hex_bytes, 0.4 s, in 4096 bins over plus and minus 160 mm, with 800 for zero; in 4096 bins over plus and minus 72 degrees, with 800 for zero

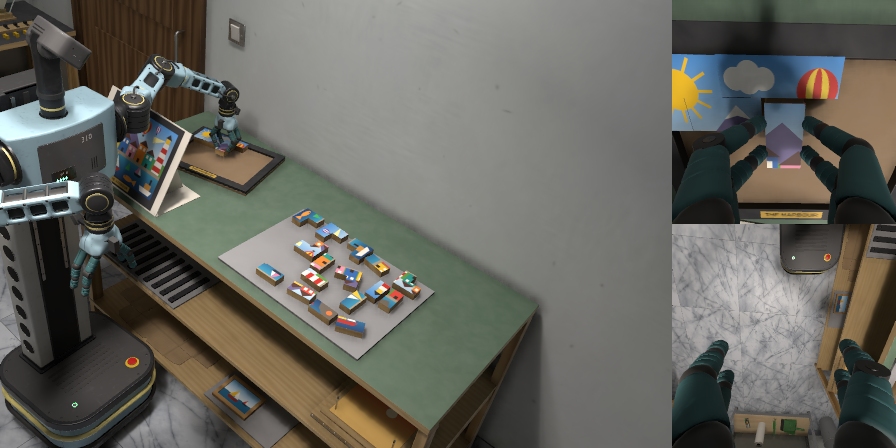R -383 1010 1069, 0 100 0, 57 0 82, 112, tips 19 -66 131, 19 66 131, -19 66 131, -19 -66 131. L -245 1251 2101, 0 100 0, 91 0 -40, 34, tips 18 26 131, 19 -25 131, -19 -25 131, -19 25 131. Base. Camera 1301, 9 59 80, 99 -15 0

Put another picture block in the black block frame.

80080080080080080000080080080080080080080080080080080080080D7FF7FF800800800A4580089F81B8007178348007168338008EA836800800800
